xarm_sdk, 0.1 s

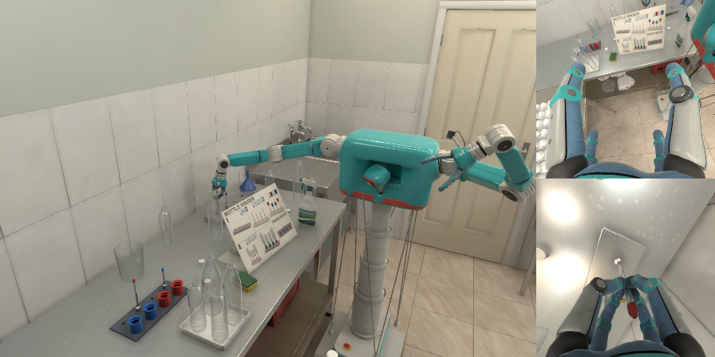R 231 -842 144, 6 -18 -98, -35 -92 14, 5, tips 0 -8 123, 9 0 123, 0 11 124, -10 0 124. L 456 226 577, 7 -74 -67, -86 -39 34, 126, tips 0 73 123, 73 0 123, 0 -73 123, -73 0 123. Base. Camera 1756 267 1041, -82 -43 -39, -47 88 1
right.set_servo_cartesian([231.3, -841.5, 144.3, 171.6, -6.7, -19.9])
right.set_gripper_position(34)
right.move_thumb(0.0, -7.6, 122.6)
right.move_index(8.8, 0.0, 123.1)
right.move_middle(0.0, 10.8, 123.9)
right.move_ring(-9.7, 0.0, 123.5)
left.set_servo_cartesian([456.4, 226.3, 577.4, 152.9, -41.5, -46.8])
left.set_gripper_position(850)
left.move_thumb(0.0, 72.7, 123.1)
left.move_index(72.8, 0.0, 123.1)
left.move_middle(0.0, -72.8, 123.1)
left.move_ring(-72.8, 0.0, 123.1)
base.move(0.0, 0.0, 0.0)

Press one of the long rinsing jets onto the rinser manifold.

right.set_servo_cartesian([230.6, -841.7, 162.1, 171.6, -6.7, -19.8])
right.set_gripper_position(38)
right.move_thumb(0.0, -8.6, 122.6)
right.move_index(9.8, 0.0, 123.1)
right.move_middle(0.0, 11.8, 123.9)
right.move_ring(-9.7, 0.0, 122.5)
left.set_servo_cartesian([456.2, 226.9, 577.1, 152.9, -41.6, -46.7])
